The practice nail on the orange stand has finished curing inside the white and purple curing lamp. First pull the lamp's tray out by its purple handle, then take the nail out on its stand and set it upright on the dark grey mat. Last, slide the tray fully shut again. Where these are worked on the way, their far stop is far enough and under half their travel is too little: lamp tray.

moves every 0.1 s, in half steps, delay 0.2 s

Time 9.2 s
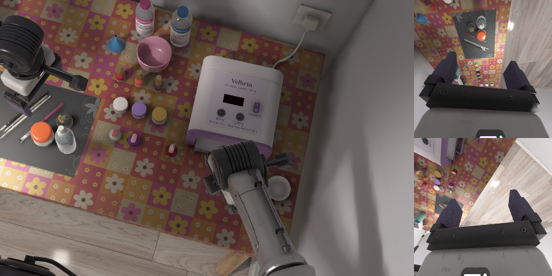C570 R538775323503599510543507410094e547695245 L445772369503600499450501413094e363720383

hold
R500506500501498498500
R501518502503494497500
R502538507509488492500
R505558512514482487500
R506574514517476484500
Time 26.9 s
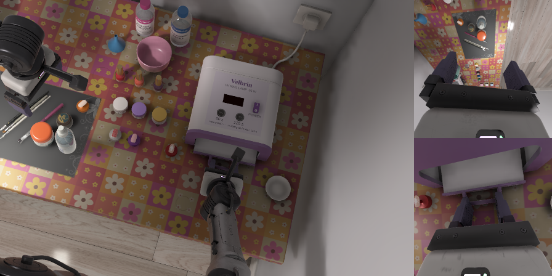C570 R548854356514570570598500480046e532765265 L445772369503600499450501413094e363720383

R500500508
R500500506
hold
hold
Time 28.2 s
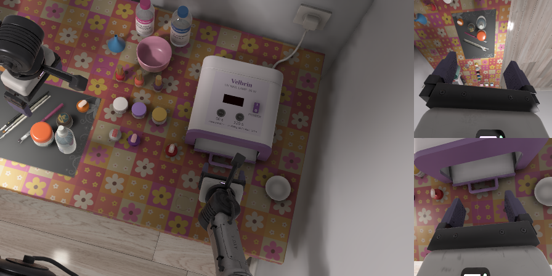C570 R545840348515569571598500479087e538755253 L445772369503600499450501413094e363720383

R498476491
R499490496
hold
hold
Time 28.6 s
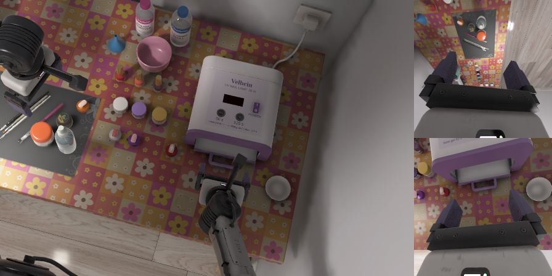C570 R545834345515569571598500479094e540750250 L445772369503600499450501413094e363720383

hold
hold
hold
hold
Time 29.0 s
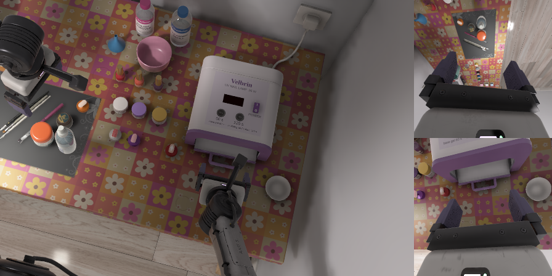C570 R545834345515569571598500479094e540750250 L445772369503600499450501413094e363720383

hold
hold
hold
hold
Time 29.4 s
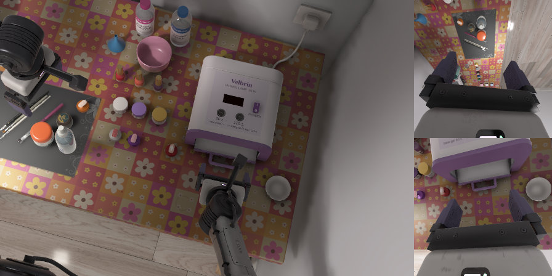C570 R545834345515569571598500479094e540750250 L445772369503600499450501413094e363720383

done
